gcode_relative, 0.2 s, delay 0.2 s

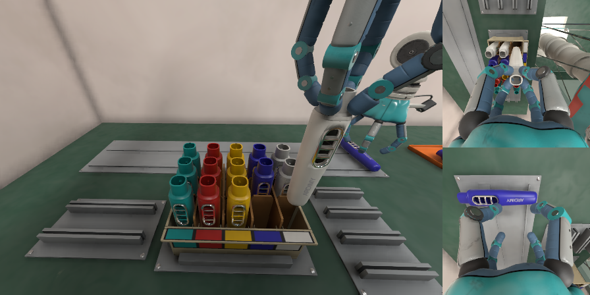R 530 -393 74, -1 1 -100, -69 72 1, 64, tips 0 -39 123, 38 0 123, 0 39 123, -39 0 123. L 307 -103 264, 1 -1 -100, -72 -69 -1, 16, tips 0 15 123, 15 0 123, 0 -15 123, -14 0 123. Base. Head 0 34. Camera 165 0 305, 83 0 -56, 0 -100 0

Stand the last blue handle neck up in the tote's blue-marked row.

T1 G91 G1 X-0.2 Y-1.9 Z-1.8 A0.0 B0.0 C0.0 S62.0
T1 M100 (thumb) 0.0 3.0 0.0
T1 M100 (index) -2.4 0.0 0.0
T1 M100 (middle) 0.0 -2.9 0.6
T1 M100 (ring) 2.4 0.0 0.0
T2 G91 G1 X0.2 Y-0.5 Z-2.8 A0.0 B0.0 C0.0 S1.3
